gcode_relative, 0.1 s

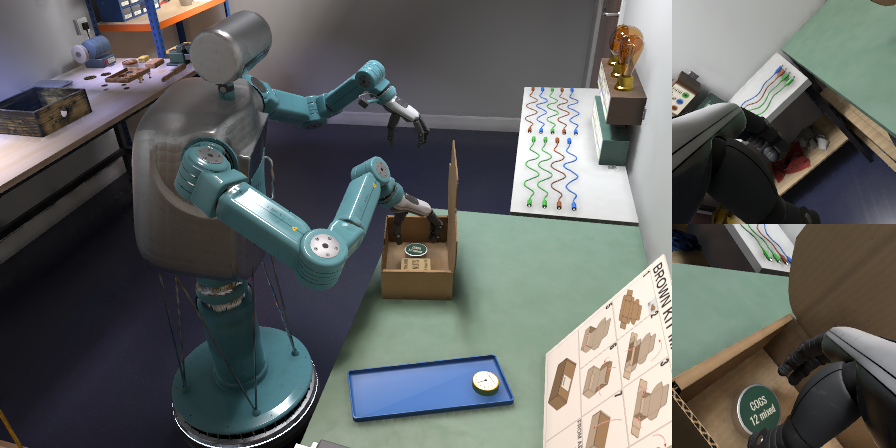R 546 -87 814, 0 0 -100, 99 14 0, 65, tips 15 7 125, 22 87 126, 4 87 125. L 546 291 902, 0 0 -100, -97 25 0, 66, tips 15 -6 124, 21 -87 125, 4 -87 125. Base. Camera 468 -1247 1582, -8 85 -52, 100 5 -8

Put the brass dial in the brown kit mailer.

T1 G91 G1 X-0.7 Y-3.2 Z19.4 A0.1 B-0.1 C-0.5 S67.5
T2 G91 G1 X0.0 Y0.0 Z0.0 A0.0 B0.0 C0.0 S65.9
